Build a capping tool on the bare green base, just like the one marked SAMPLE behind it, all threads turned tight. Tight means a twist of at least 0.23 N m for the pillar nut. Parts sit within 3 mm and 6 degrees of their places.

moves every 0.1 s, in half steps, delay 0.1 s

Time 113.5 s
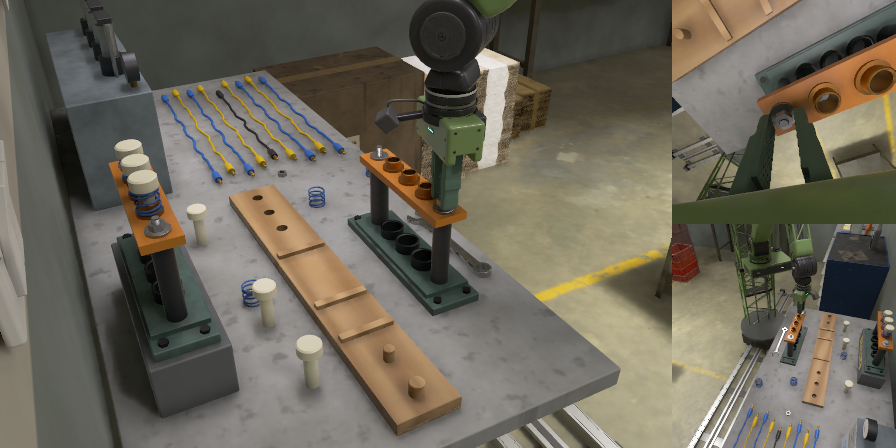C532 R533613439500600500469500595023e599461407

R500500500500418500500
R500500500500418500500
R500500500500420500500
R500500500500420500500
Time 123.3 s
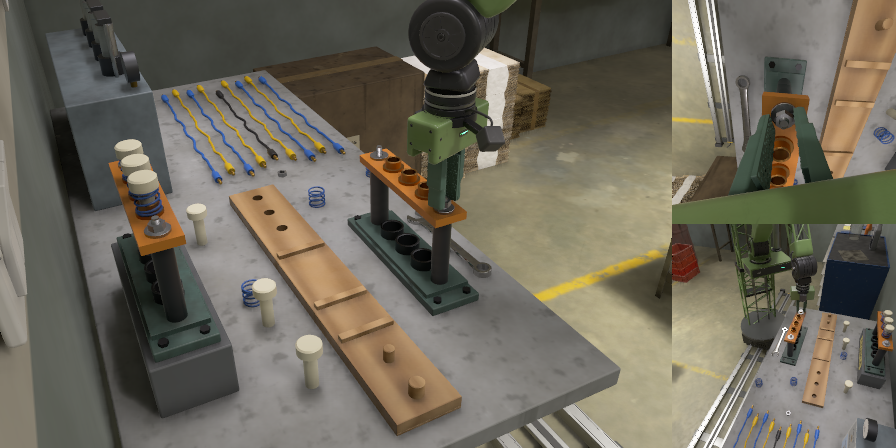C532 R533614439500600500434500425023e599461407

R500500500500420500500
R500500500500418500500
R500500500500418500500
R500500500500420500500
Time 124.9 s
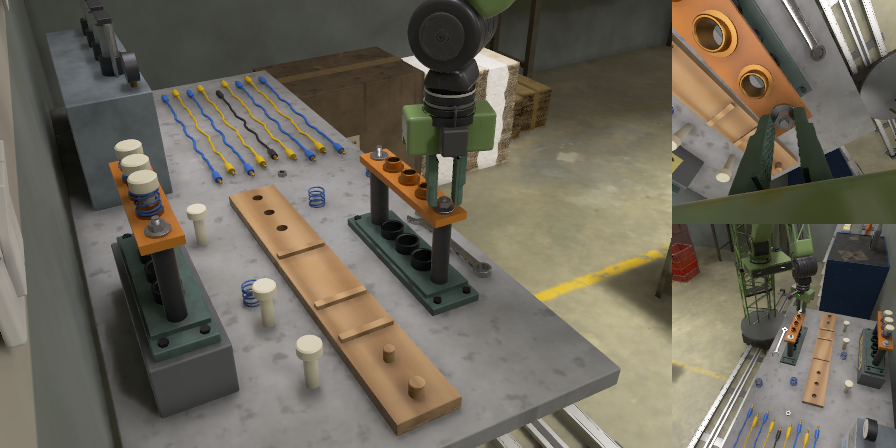C532 R533614439500600500599500514023e599461407

hold
R500502500500498500500
hold
hold
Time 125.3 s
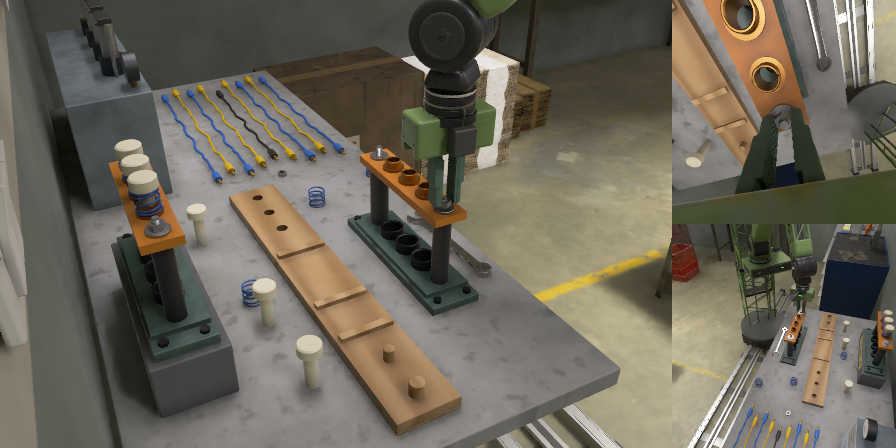C532 R533614439500600500594500535016e599461407

hold
hold
R500502500500534500500
R500502500500568500500
R500502500500582500500
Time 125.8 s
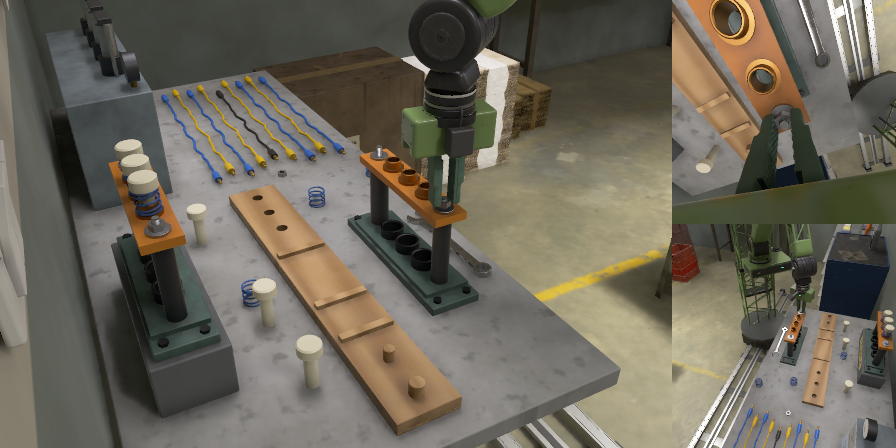C532 R533614439500600500598500518016e599461407

R500502500500582500500
R500502500500582500500
R500502500500582500500
R500502500500582500500
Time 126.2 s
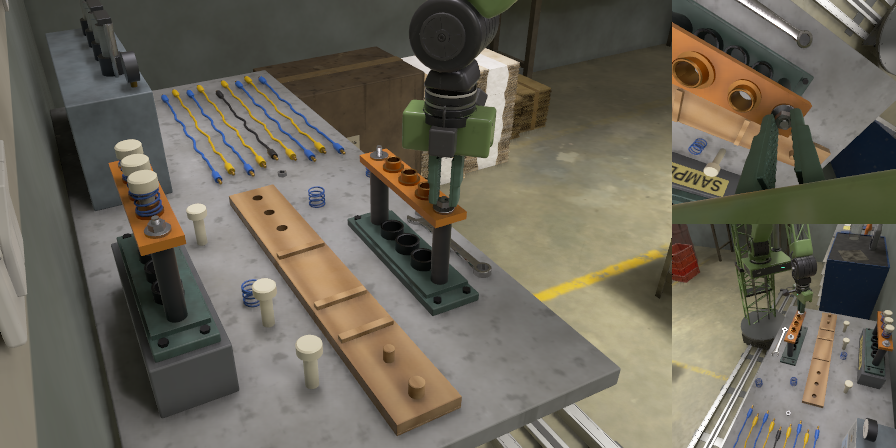C532 R533614439500600500594500466016e599461407

R500502500500582500500
R500502500500582500500
R500500500500582500500
R500500500500582500500
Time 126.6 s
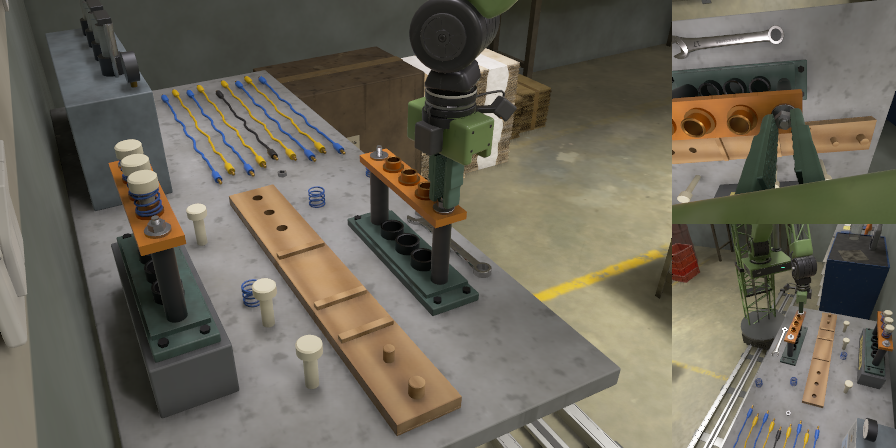C532 R533614439500600500551500414016e599461407

R500500500500582500500
R500500500499580499500
R500500500499580499500
R500500500500580500500
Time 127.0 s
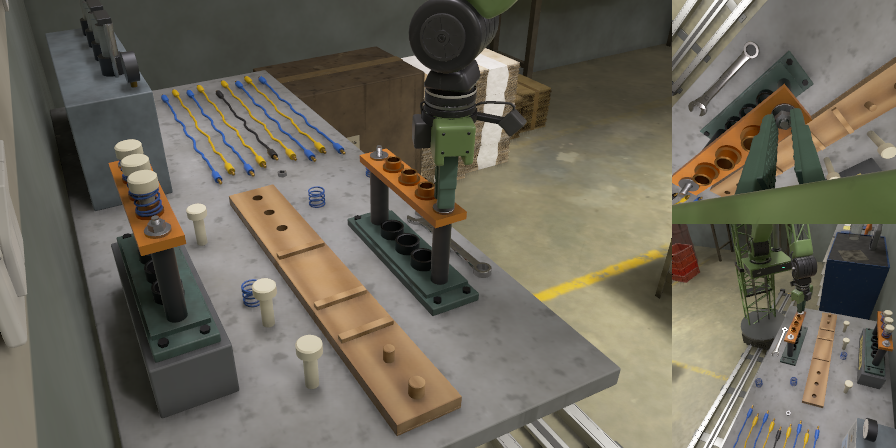C532 R533614439500600500493500400016e599461407

R500500500500580500500
R500500500500582500500
R500500500500582500500
R500500500500580500500
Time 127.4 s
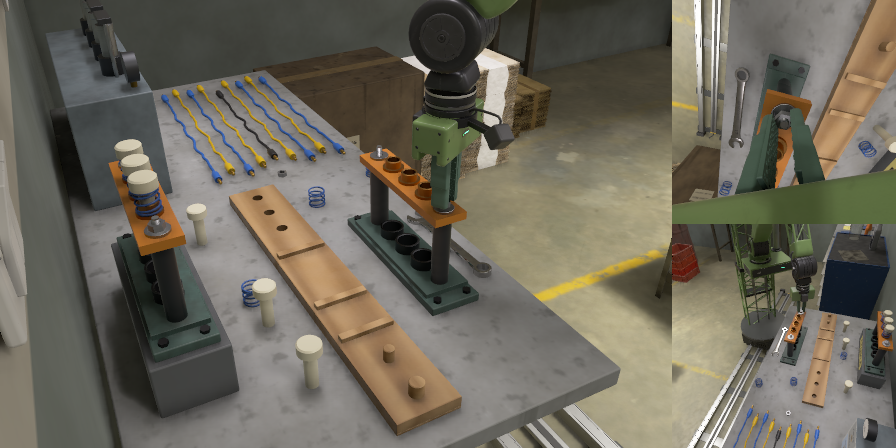C532 R533614439500600500437500423016e599461407

R500500500500580500500
R500500500500582500500
R500500500500582500500
R500500500500580500500
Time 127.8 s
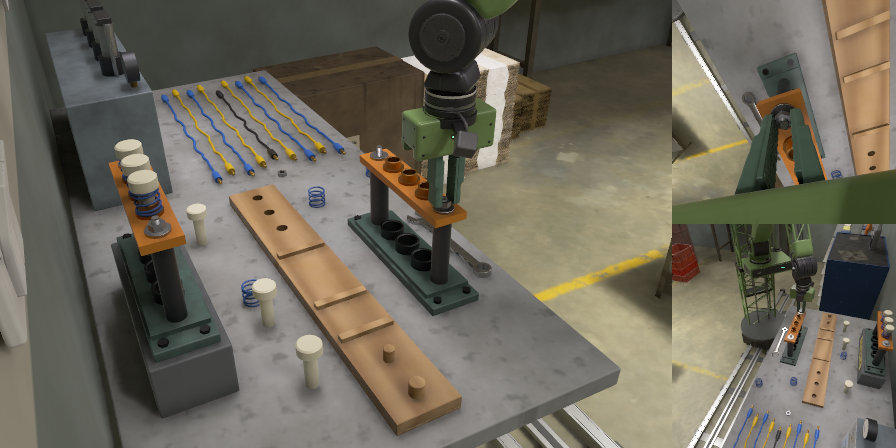C532 R533614439500600500406500465016e599461407

R500500500500580500500
R500500500500580500500
R500500500500580500500
R500500500500582500500
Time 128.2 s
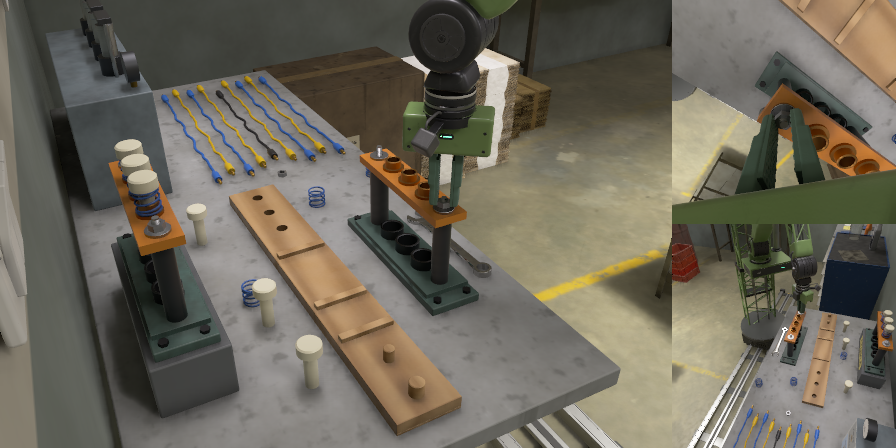C532 R533614439500600500405500532016e599461407

R500500500500582500500
R500500500500580500500
R500500500500580500500
R500500500500582500500
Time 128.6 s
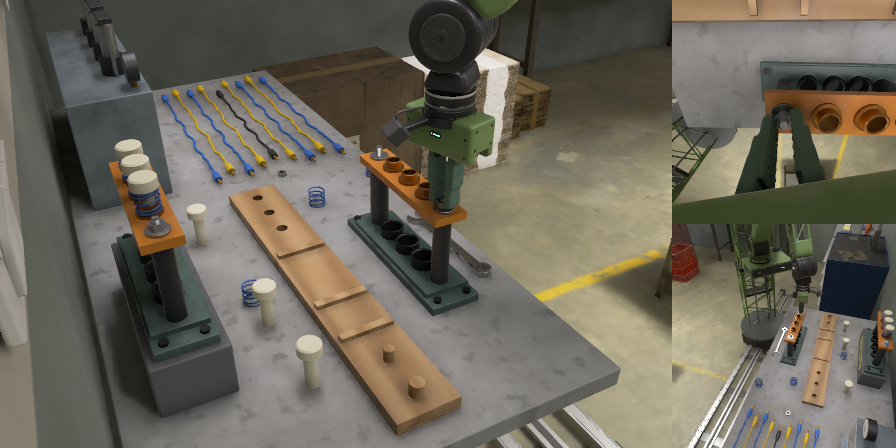C532 R533614439500600500441500580016e599461407

R500500500500582500500
R500500500500580500500
R500500500500580500500
R500500500500562500510
